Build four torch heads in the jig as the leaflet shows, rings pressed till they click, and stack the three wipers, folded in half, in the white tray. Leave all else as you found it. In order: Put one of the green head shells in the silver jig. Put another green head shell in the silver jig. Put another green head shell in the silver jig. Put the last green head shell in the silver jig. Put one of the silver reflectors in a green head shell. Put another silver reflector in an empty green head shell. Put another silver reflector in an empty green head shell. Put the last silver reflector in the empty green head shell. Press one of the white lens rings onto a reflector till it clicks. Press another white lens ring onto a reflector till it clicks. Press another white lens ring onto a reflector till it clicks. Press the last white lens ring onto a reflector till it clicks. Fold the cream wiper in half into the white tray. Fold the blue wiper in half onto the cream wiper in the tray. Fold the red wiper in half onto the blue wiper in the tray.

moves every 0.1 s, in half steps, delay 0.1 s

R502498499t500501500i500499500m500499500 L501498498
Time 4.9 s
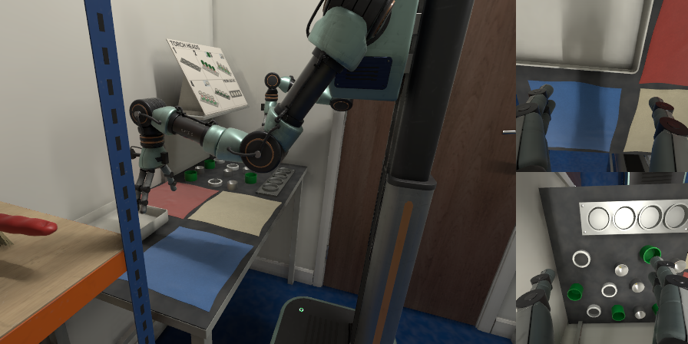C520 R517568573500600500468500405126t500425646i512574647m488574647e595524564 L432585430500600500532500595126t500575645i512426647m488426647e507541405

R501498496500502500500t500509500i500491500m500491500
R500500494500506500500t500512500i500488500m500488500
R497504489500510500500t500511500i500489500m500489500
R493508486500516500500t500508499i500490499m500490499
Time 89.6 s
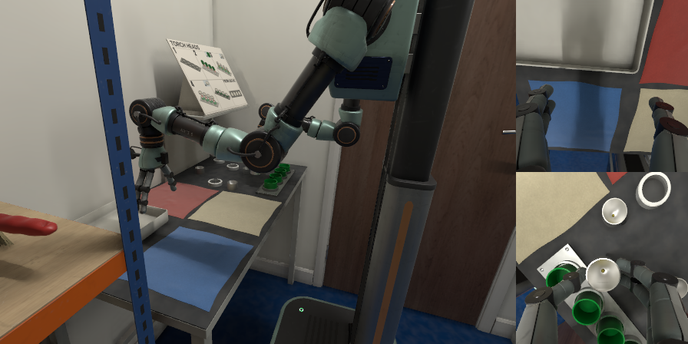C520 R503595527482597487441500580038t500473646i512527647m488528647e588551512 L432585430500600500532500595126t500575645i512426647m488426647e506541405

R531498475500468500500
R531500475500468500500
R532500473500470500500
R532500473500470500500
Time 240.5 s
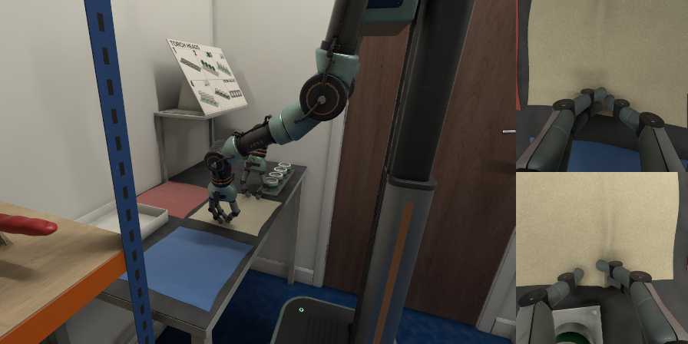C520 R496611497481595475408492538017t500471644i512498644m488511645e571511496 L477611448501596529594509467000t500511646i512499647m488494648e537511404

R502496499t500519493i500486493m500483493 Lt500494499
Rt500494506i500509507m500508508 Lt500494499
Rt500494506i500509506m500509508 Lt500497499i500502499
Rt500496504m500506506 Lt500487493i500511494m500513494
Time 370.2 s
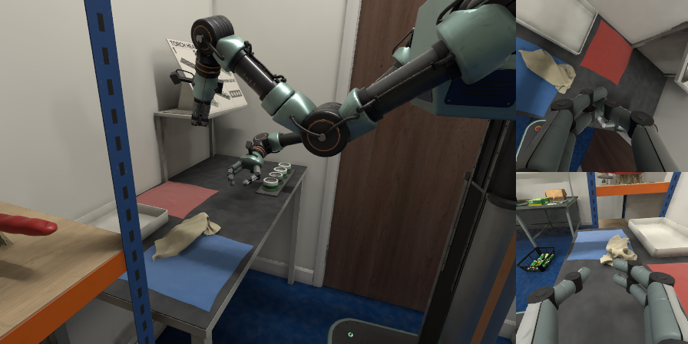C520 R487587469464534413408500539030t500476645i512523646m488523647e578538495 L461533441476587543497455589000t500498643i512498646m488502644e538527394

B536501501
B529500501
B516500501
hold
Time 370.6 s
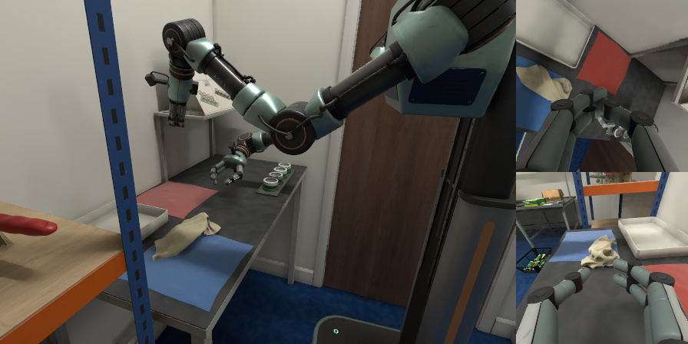C520 R471589473464534413408501538030t500476645i512523646m488523647e564537499 L445535445477587543496455589000t500498643i512498646m488502644e524527397

hold
hold
hold
hold
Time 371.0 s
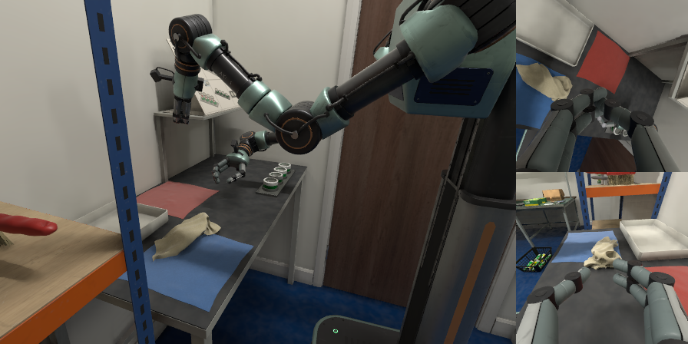C520 R474587472464534413408499538030t500476645i512523646m488523647e564538499 L449533444476587543497455589000t500498643i512498646m488502644e524527398

hold
hold
hold
hold
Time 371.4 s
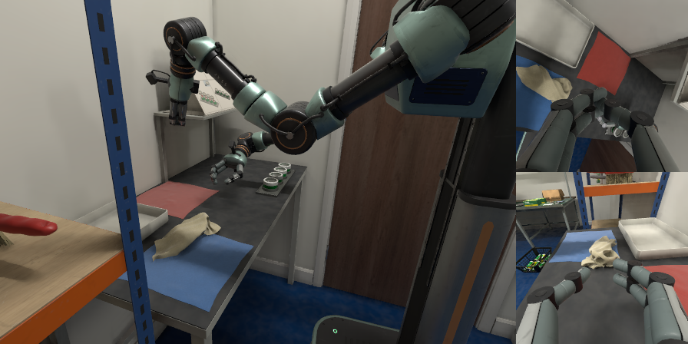C520 R472588473464534413408500538030t500476645i512523646m488523647e563538499 L447534444476587543496455589000t500498643i512498646m488502644e524527397

hold
hold
hold
L501500496499502502500t500509503i500495501m500492502
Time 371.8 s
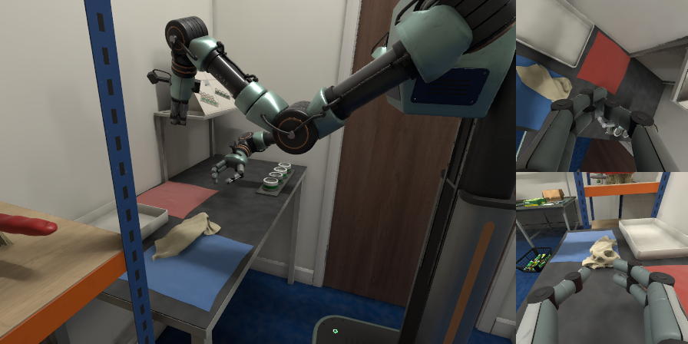C520 R473588473464534413408500538030t500476645i512523646m488523647e564538499 L447534444476587543497455589000t500498643i512498646m488502644e524527397

L502504492498506501500t500518504i500486502m500483503
L501510490495512503500t500521503i500480501m500475503
L499516487493518504500t500526504i500482501m500477503
L498524483490524506500t500526504i500483500
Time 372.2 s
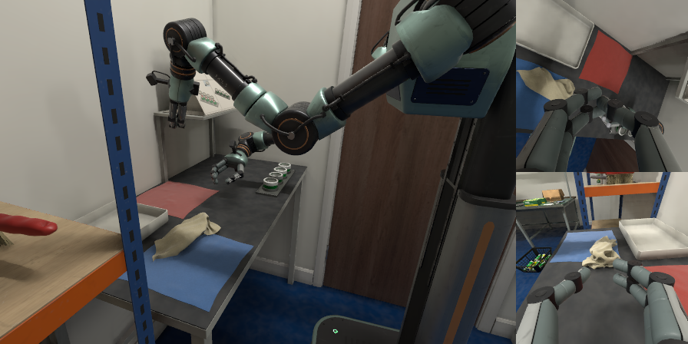C520 R473588473464534413408500538030t500476645i512523646m488523647e564538499 L447536443478588542503458590002t500508643i512487647m488492645e524527397

L497528481490528508500i500490500m500488501
L497528481489530510500t500506500m500493500
L499528481489530510500
L499528479490530508500
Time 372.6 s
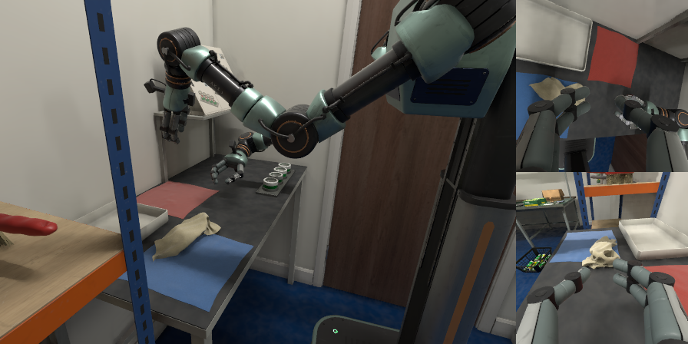C520 R473588473464534413408500538030t500476645i512523646m488523647e564538499 L446542439481590539525466591035t500527646i512475647m488475647e523528394

L497528479488528507500
L497528481487528509500
L497528481487530509500
L499530481488530507500
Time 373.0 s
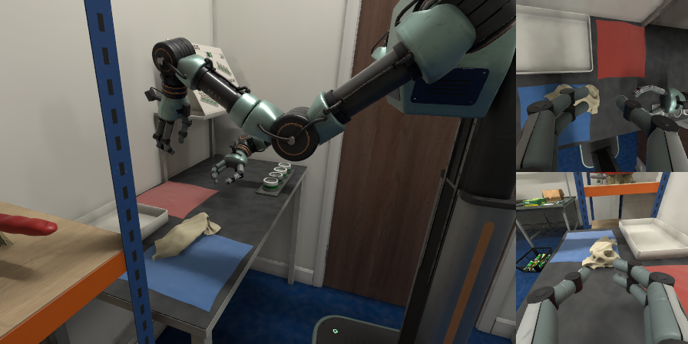C520 R473588473464534413408500538030t500476645i512523646m488523647e564538499 L445549435484592535546476585036t500527646i512474647m488474647e523529392

L499528481490528508500
L497528481490528508500
L497526481489530510500
L499528481489530510500
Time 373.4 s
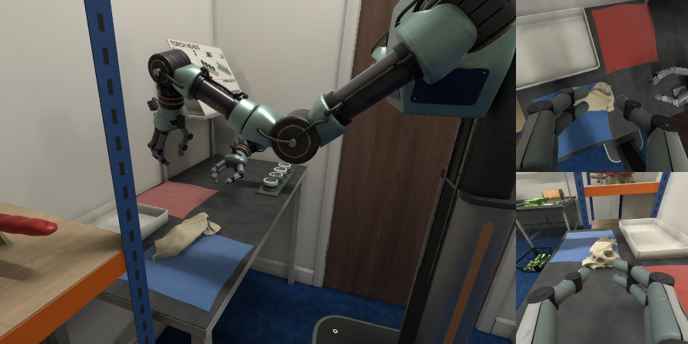C520 R473588473464534413408500538030t500476645i512523646m488523647e564538499 L444555431486594530565486575036t500527646i512474647m488474647e523530390

L499530481488528507500
L497528481488528507500
L497526481489530510500
L499528479489530510500
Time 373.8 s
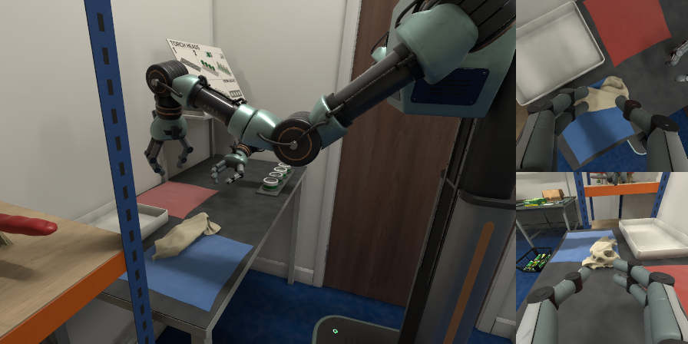C520 R473588473464534413408500538030t500476645i512523646m488523647e564538499 L443562427487596525580496559036t500527646i512474647m488474647e523531388

L499528479488530507500
L499528481488528507500
L496528482489528510500
L499528481489530510500
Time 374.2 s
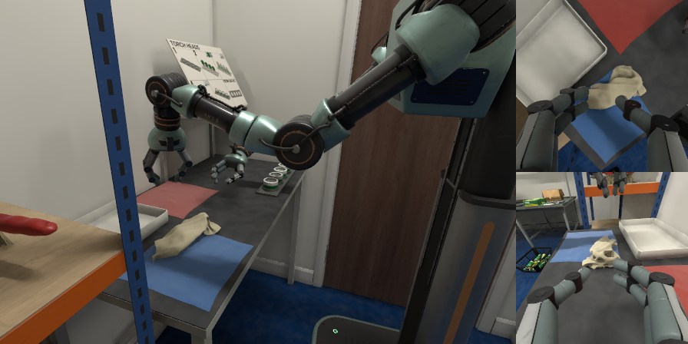C520 R473588473464534413408500538030t500476645i512523646m488523647e564538499 L443569422486597519592505540036t500527646i512474647m488474647e524532387

L499530481488530507500
L499534479488528505500
L499538479490530506500
L500544477489530503500
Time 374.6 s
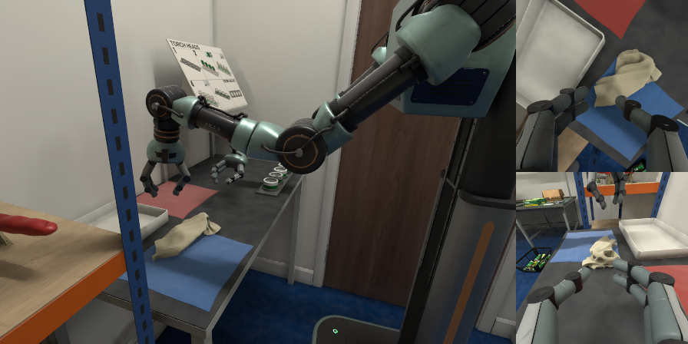C520 R473588473464534413408500538030t500476645i512523646m488523647e564538499 L442576418485598514598512517036t500527646i512474647m488474647e525534386

L500548477489530501500
L500552477490530499500
L500554477490530499500
L500554477490530499500
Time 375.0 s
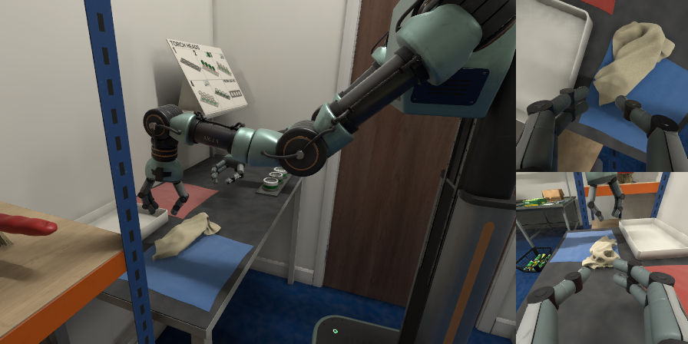C520 R473588473464534413408500538030t500476645i512523646m488523647e564538499 L441588413488599510599513494036t500527646i512474647m488474647e525534384

L500552477490530499500
L499544479492526500500
L500534484494520500500
L503524488494514500500
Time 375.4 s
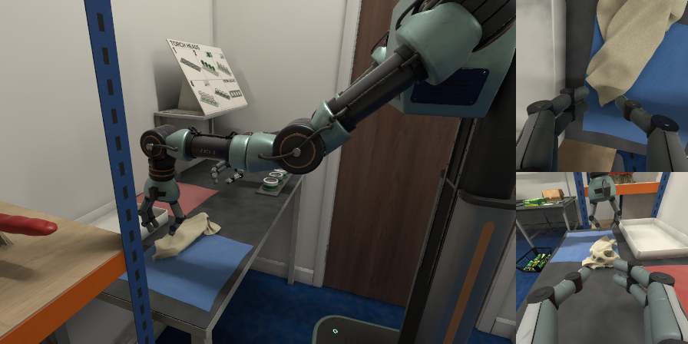C520 R473588473464534413408500538030t500476645i512523646m488523647e564538499 L441599409490599505595511472036t500527646i512474647m488474647e523533383

L504514493496510501500
L503506497
L502500499
hold
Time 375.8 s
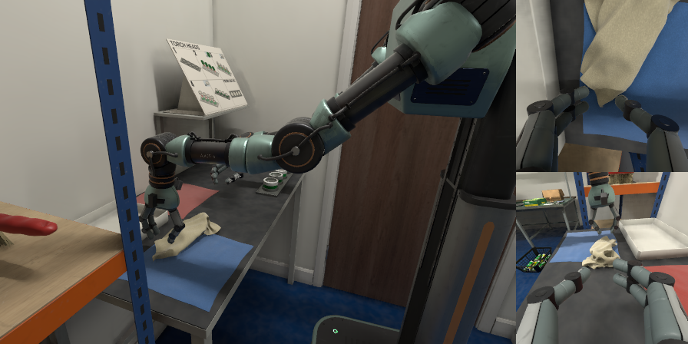C520 R473588473464534413408500538030t500476645i512523646m488523647e564538499 L441602407490599503594510466036t500527646i512474647m488474647e523532382

hold
L502498501
L502502501
L502506501
L504510499
L504514499501500498500
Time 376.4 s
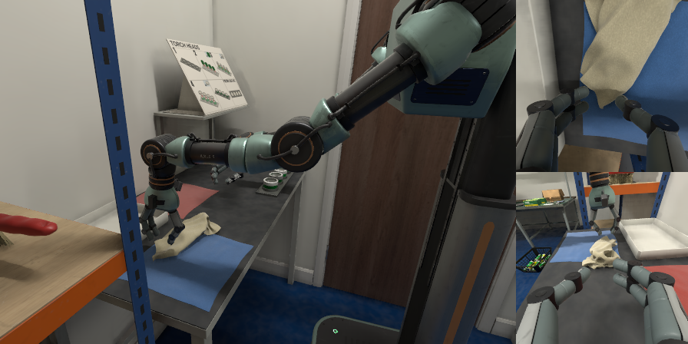C520 R473588473464534413408500538030t500476645i512523646m488523647e564538499 L441603407490599503594510466036t500527646i512474647m488474647e522532383

L504518501
L502518501
L504518499
L502514501498500499500
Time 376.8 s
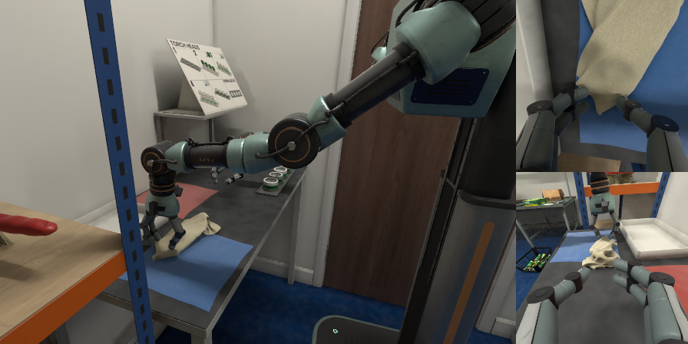C520 R473588473464534413408500538030t500476645i512523646m488523647e564538499 L441608408491600504594509466036t500527646i512474647m488474647e521530383

L502512501
L504506501
L502502499
hold
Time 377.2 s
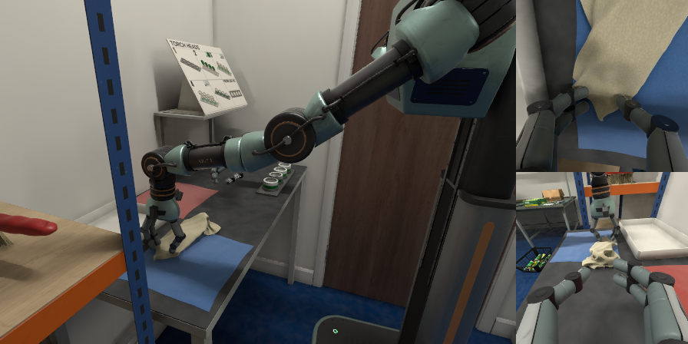C520 R473588473464534413408500538030t500476645i512523646m488523647e564538499 L441611408492600503594509466036t500527646i512474647m488474647e519528384

hold
L504498499
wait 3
L505496497
hold
hold
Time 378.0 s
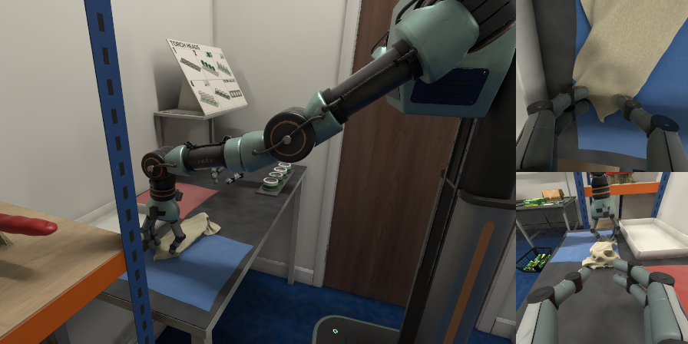C520 R473588473464534413408500538030t500476645i512523646m488523647e564538499 L441611408492600503594509466036t500527646i512474647m488474647e519528384

hold
Lt500495500i500505500m500505500
hold
Lt500495500i500505500
Lt500495500i500505500m500505500
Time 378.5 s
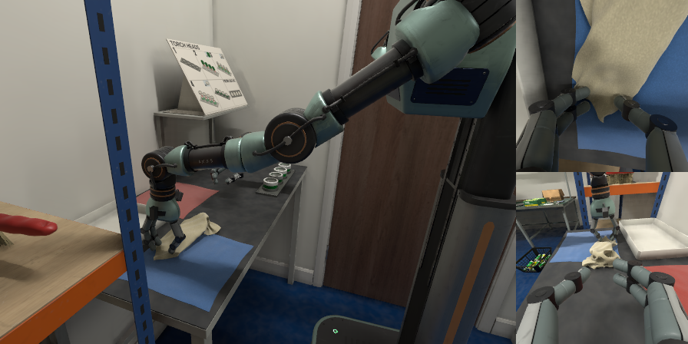C520 R473588473464534413408500538030t500476645i512523646m488523647e564538499 L441611408492600503594509466030t500524646i512477647m488477647e519528384

Lt500495500i500505500m500505500
Lt500495500i500505500m500505500
Lt500495500i500505500m500505500
Lt500495500i500505500m500505500
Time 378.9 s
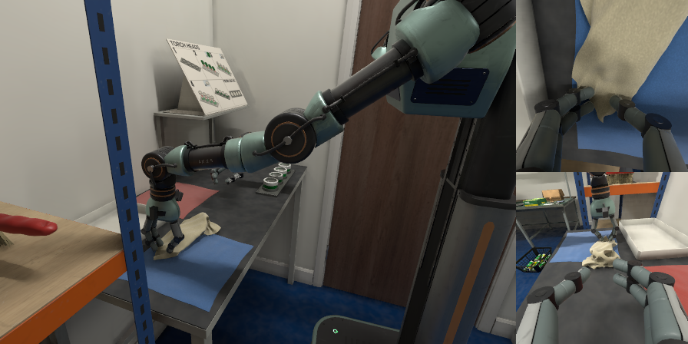C520 R473588473464534413408500538030t500476645i512523646m488523647e564538499 L441611408492600503594509466019t500518646i512482647m488482647e519528384

Lt500495500i500505500m500505500
Lt500495500i500506500m500505500
Lt500495500i500506500m500505500
Lt500495500i500506500m500505500
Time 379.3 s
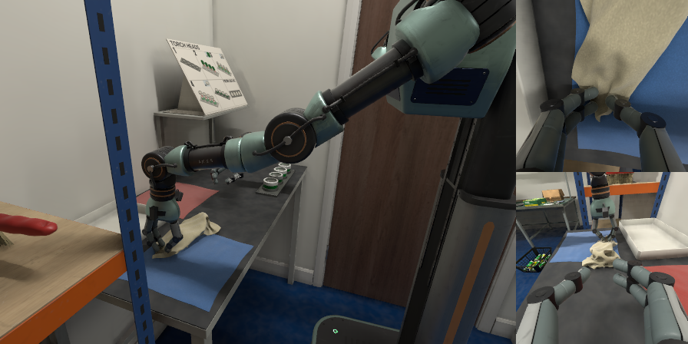C520 R473588473464534413408500538030t500476645i512523646m488523647e564538499 L441611408492600503594509466008t500513646i512488647m488488647e519528384

Lt500495500i500506500m500505500
Lt500495500i500506500m500505500
Lt500495500i500506500m500505500
Lt500495500i500506500m500505500
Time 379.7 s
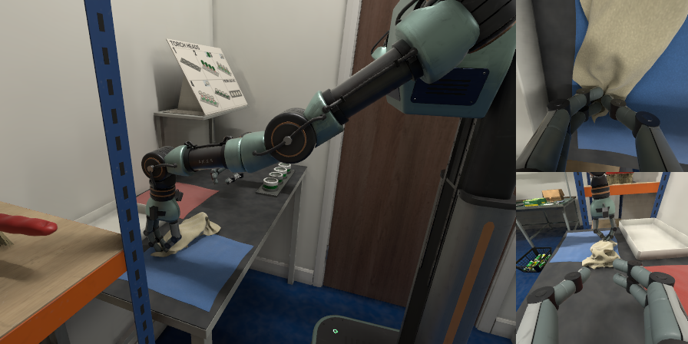C520 R473588473464534413408500538030t500476645i512523646m488523647e564538499 L441611408492600503594509466000t500507646i512494647m488493647e519528384

Lt500495500m500506500
Lt500491496i500508496m500507497
Lt500479488i500518490m500516491
Lt500470480i500525485m500524486
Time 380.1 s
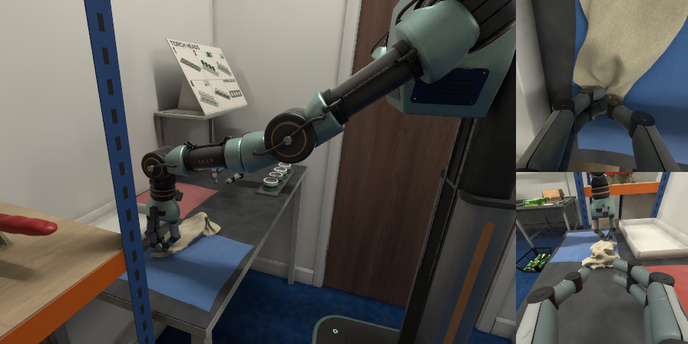C520 R473588473464534413408500538030t500476645i512523646m488523647e564538499 L441611408492600503594509466000t500505647i512497648m488497648e519528384

Lt500470479i500525485m500523486
Lt500472481
Lt500476483i500520487m500519488
Lt500478484i500518489m500518489
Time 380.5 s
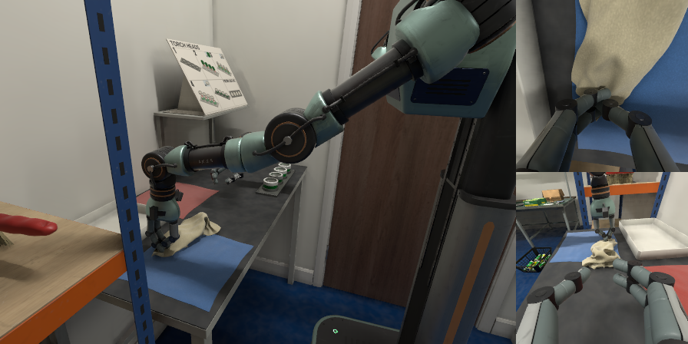C520 R473588473464534413408500538030t500476645i512523646m488523647e564538499 L441611408492600503594509466000t500497643i512504644m488502644e519528384

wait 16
L504494499
L504492499
L504490499
L502488501
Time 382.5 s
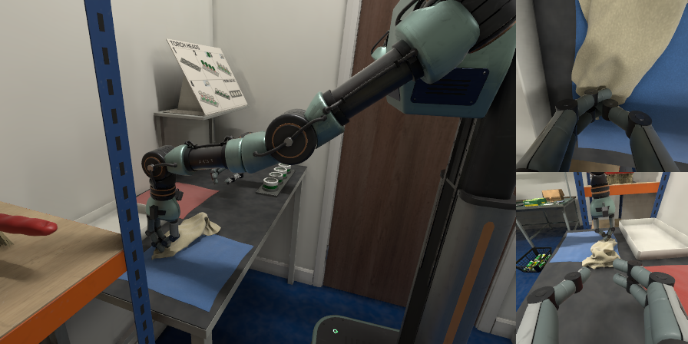C520 R473588473464534413408500538030t500476645i512523646m488523647e564538499 L441610408492600503594509466000t500497643i512505644m488502644e520529384

L504484501
L504482499
L504482499t500508503i500491503m500494503
L502480499
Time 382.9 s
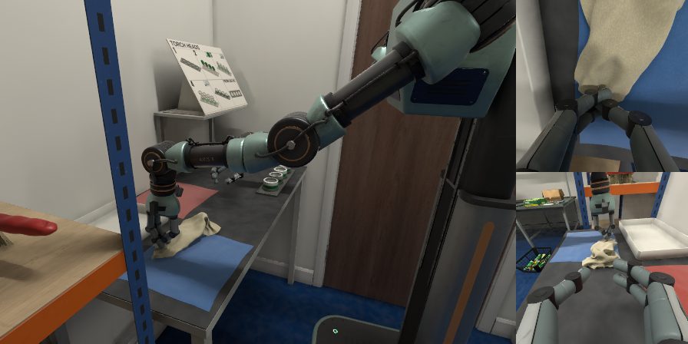C520 R473588473464534413408500538030t500476645i512523646m488523647e564538499 L441607408492600503594509466000t500497643i512505644m488502644e521530384

L502480501i500492502m500494502
L504480501t500506502
L504482499
L502486499
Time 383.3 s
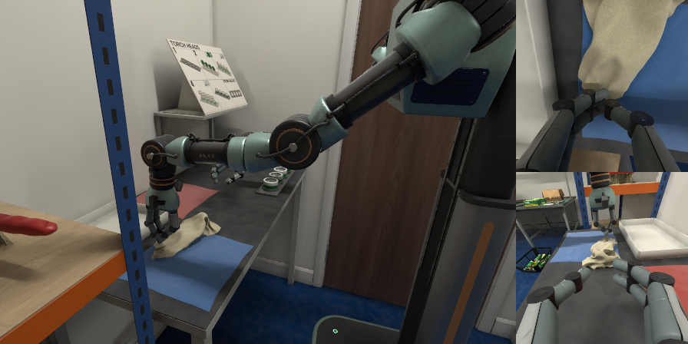C520 R473588473464534413408500538030t500476645i512523646m488523647e564538499 L441603408492600503594509466000t500499643i512501644m488499645e522531383

L502490499t500504502i500496502m500498501
Lt500502501i500498501m500499500
L502496499m500499500
Lt500504502i500496502m500498501
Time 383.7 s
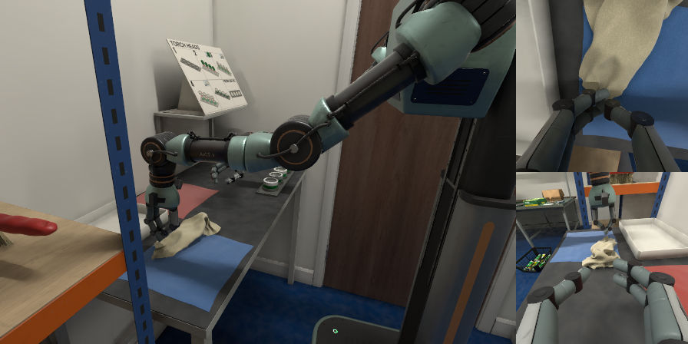C520 R473588473464534413408500538030t500476645i512523646m488523647e564538499 L441602408492600503594509466000t500499643i512502644m488499645e522532383

Lt500503501i500497501m500499500
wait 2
Lt500498499i500501499m500503499
Lt500495497i500503498m500505498
Lt500494497m500506498
Lt500496498i500502499m500504498
Lm500504498
Lt500498499i500501500m500502499
hold
Li500501500
Lt500499500i500499500m500501500
L506496502t500506502i500492502m500494502
L507494506501500498500t500527506i500470506m500473505
L511490511t500548505i500454505m500450503
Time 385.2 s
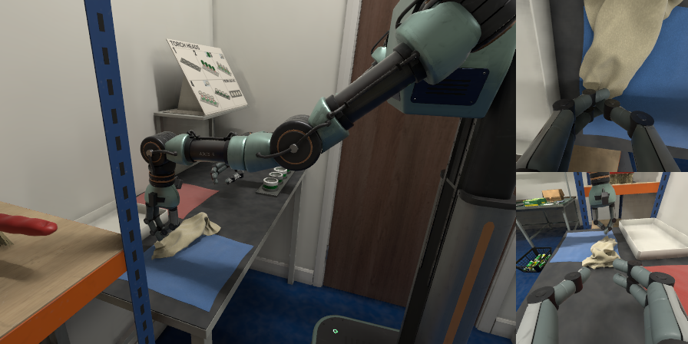C520 R473588473464534413408500538030t500476645i512523646m488523647e564538499 L441602408492600503594509466000t500499643i512502644m488500645e522532383

L516484517499500498500t500555504i500447503
L523482523497500495500i500464499
L527480532497500495500t500522497i500477497m500480497
L528486534499500496500t500510498
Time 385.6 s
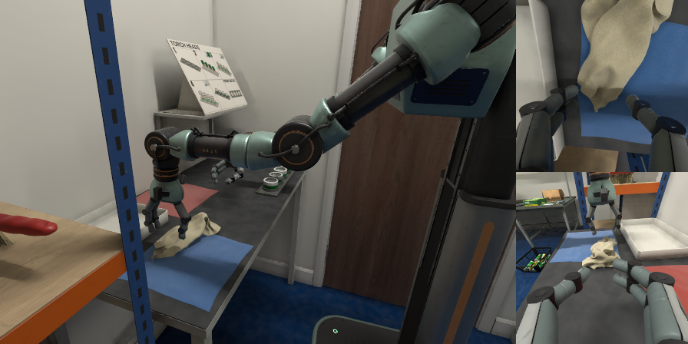C520 R473588473464534413408500538030t500476645i512523646m488523647e564538499 L444599412494600502594506466076t500548647i512454649m488454649e523532386

L527490536499500496500
L526496534499500496500
L526500534499500496500
L523504531
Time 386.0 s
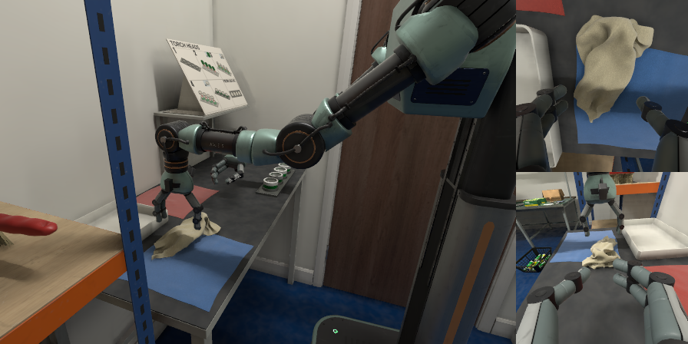C520 R473588473464534413408500538030t500476645i512523646m488523647e564538499 L450597420497600501594503466097t500558646i512443647m488444647e526532391

L520504526
L516502519
L511500511
L505498505500500500500
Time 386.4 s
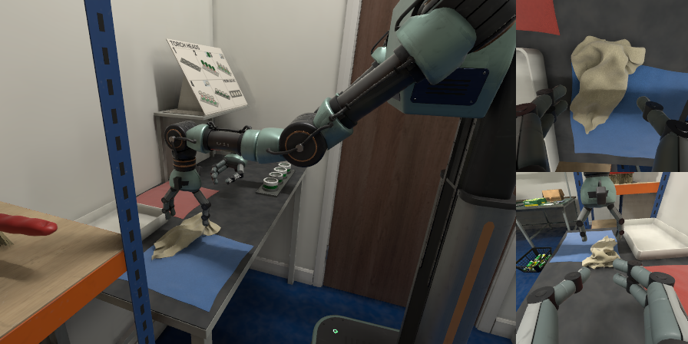C520 R473588473464534413408500538030t500476645i512523646m488523647e564538499 L454599426499600501594501466097t500558646i512443647m488443647e528533394

hold
hold
hold
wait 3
L501500496
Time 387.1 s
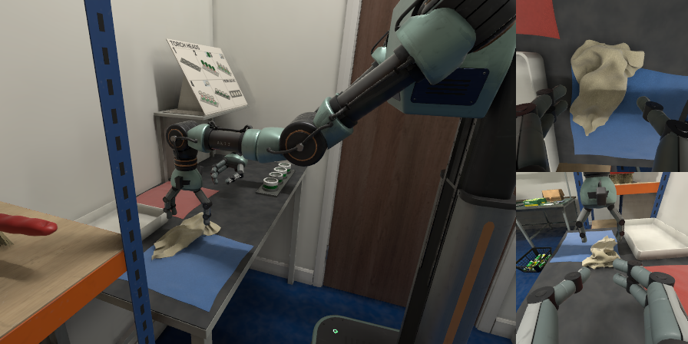C520 R473588473464534413408500538030t500476645i512523646m488523647e564538499 L454599427499600501594501466097t500558646i512443647m488443647e528532395

hold
hold
hold
L502500501
L502504501
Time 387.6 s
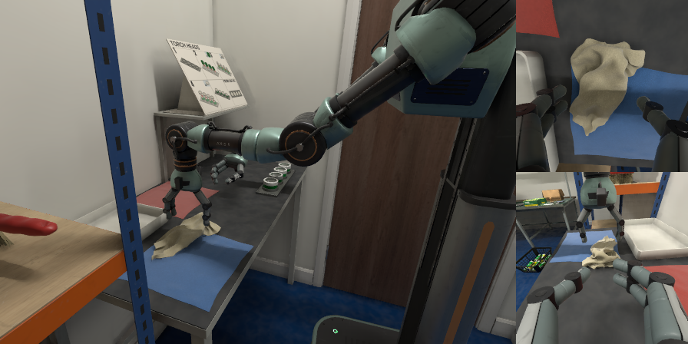C520 R473588473464534413408500538030t500476645i512523646m488523647e564538499 L454599426499600501594501466097t500558646i512443647m488443647e528532394

L502508499
L502514499500500500500
L502520499
L502524499
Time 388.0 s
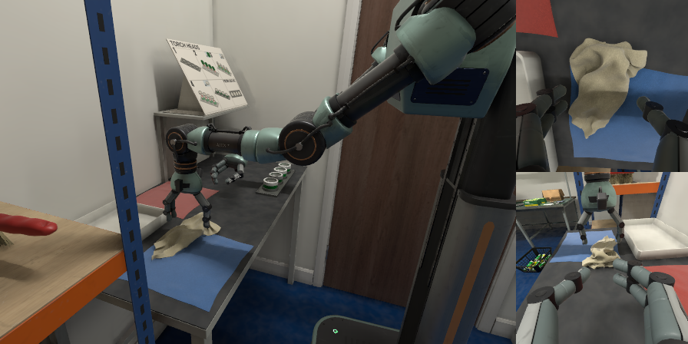C520 R473588473464534413408500538030t500476645i512523646m488523647e564538499 L454601426499600501594501466097t500558646i512443647m488443647e527532394

L502526499
L502524499
L502520499
L504518499
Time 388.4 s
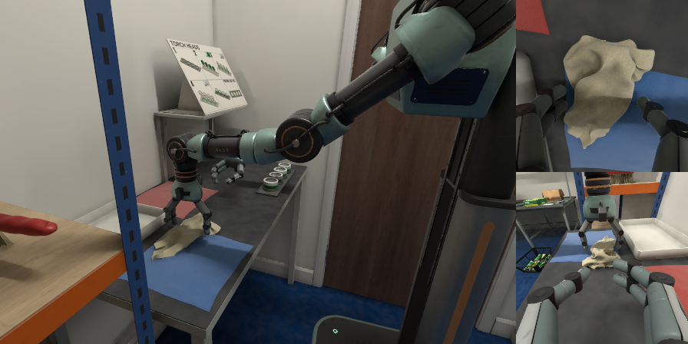C520 R473588473464534413408500538030t500476645i512523646m488523647e564538499 L454607427499600500594501466097t500558646i512443647m488443647e526530394

L502510499
L502504499
L502500499
hold
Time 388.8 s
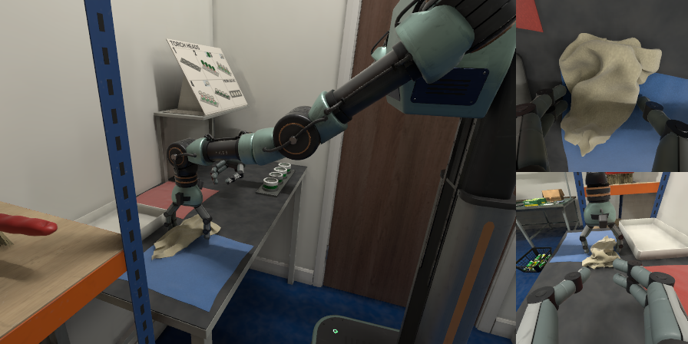C520 R473588473464534413408500538030t500476645i512523646m488523647e564538499 L454610427499600501594501466097t500558646i512443647m488443647e524529395

hold
Lt500494500i500503500m500504500
Lt500493500i500504500m500505500
Lt500494500m500505500
Lt500498500i500504500m500505500
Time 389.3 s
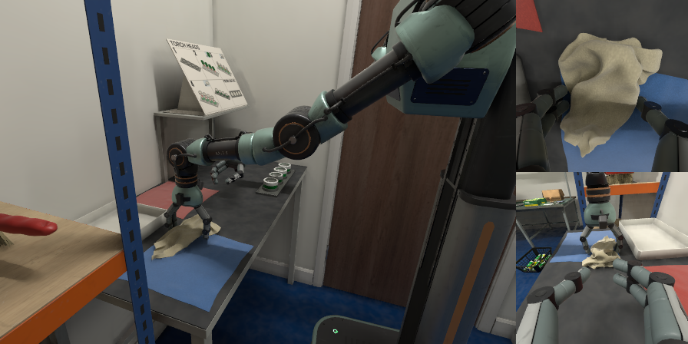C520 R473588473464534413408500538030t500476645i512523646m488523647e564538499 L454611427499600501594501466089t500553645i512446647m488447647e524529395

Li500504500m500505500
Li500504500m500505500
Lt500498500i500504500m500505500
Lt500497500i500504500m500505500
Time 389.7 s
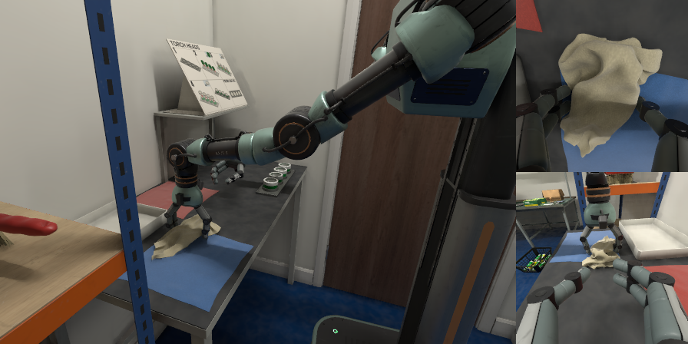C520 R473588473464534413408500538030t500476645i512523646m488523647e564538499 L454611427499600501594501466084t500552646i512450647m488452647e524529395

Lt500496500i500505500m500505500
Li500505500m500505500
Lt500497500i500505500m500505500
Lt500497500i500505500m500505500
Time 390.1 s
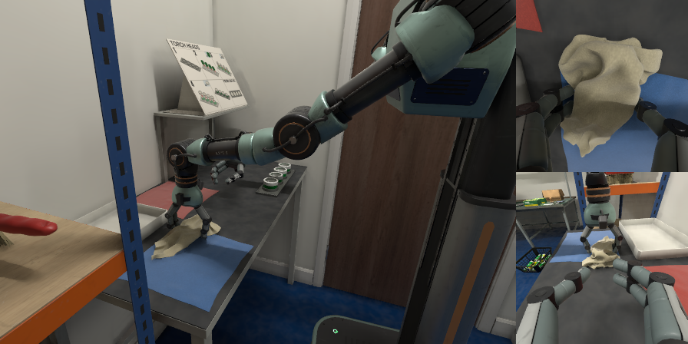C520 R473588473464534413408500538030t500476645i512523646m488523647e564538499 L454611427499600501594501466075t500548646i512454647m488457647e524529395

Lt500497500i500505500m500505500
Lt500496500i500505500m500505500
Li500505500m500505500
Lt500495500i500505500m500505500
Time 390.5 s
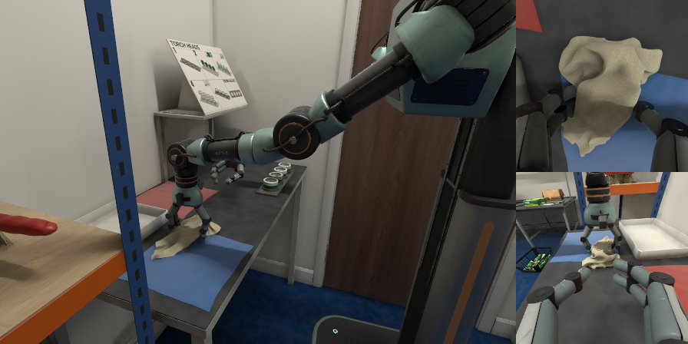C520 R473588473464534413408500538030t500476645i512523646m488523647e564538499 L454611427499600501594501466066t500545646i512460647m488463647e524529395

Lt500495500i500505500m500505500
Lt500495500i500505500m500505500
L502496499t500495500i500505500m500505500
L502492499t500495500i500505500m500505500
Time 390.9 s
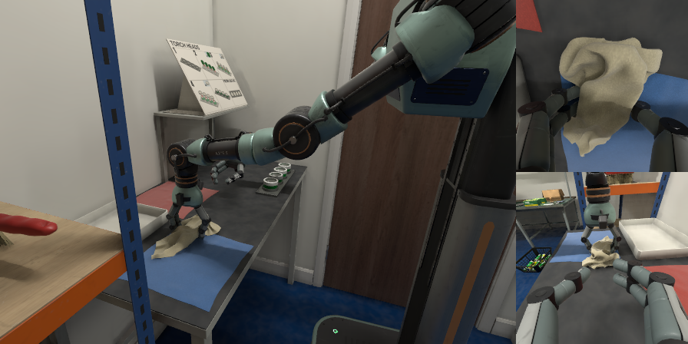C520 R473588473464534413408500538030t500476645i512523646m488523647e564538499 L454611427499600501594501466056t500539646i512465647m488468647e524529395

L502486499t500495500i500505500m500505500
L504480499t500495500i500505500m500505500
L502474499t500495500i500505500m500505500
L504468499t500495500i500505500m500505500
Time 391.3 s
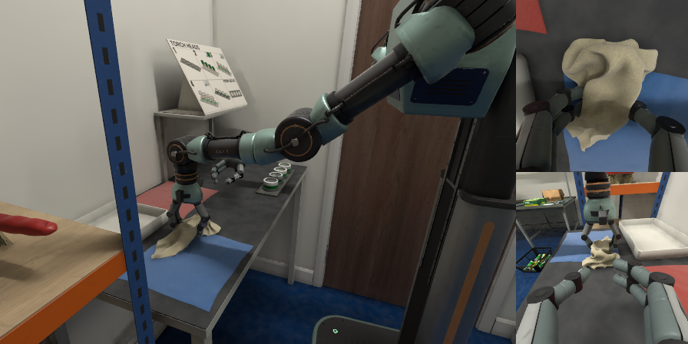C520 R473588473464534413408500538030t500476645i512523646m488523647e564538499 L454608427499600501594501466045t500534646i512470647m488473647e525530394

L504464501t500495500i500505500m500505500
L501460502t500495500i500505500m500505500
L502462501t500495500i500505500m500505500
L502462501t500495500i500505500m500505500
